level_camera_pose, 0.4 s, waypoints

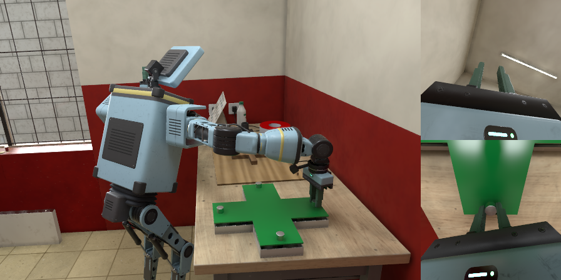R 349 569 958, 0 100 0, -27 0 96, 23. L -403 157 1885, 1 -100 8, -13 -8 -99, 30. Base. Camera 635, -1 32 95, 100 5 0
R587642490500600500473500596023 L399539721501400508487492401030 B500500500

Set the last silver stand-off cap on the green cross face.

R587642490500600500424500565038
